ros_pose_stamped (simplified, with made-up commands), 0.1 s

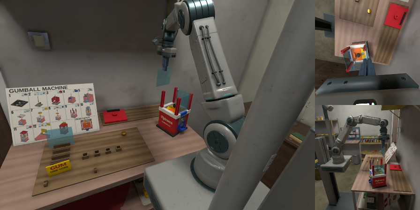R 616 -79 403, 0 0 -100, 96 28 0, 1. Base. Camera -167 377 615, 78 -43 -45, -44 -89 9
pose: {position: {x: 0.6162, y: -0.0790, z: 0.4028}, orientation: {x: -0.599, y: -0.801, z: 0.000, w: 0.003}}
gripper: {position: 0.0013}
base: {forward: 0.0000, left: 0.0000, turn_left: 0.000}

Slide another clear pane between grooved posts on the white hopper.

pose: {position: {x: 0.6220, y: -0.1288, z: 0.3917}, orientation: {x: -0.588, y: -0.809, z: 0.000, w: 0.003}}
gripper: {position: 0.0003}
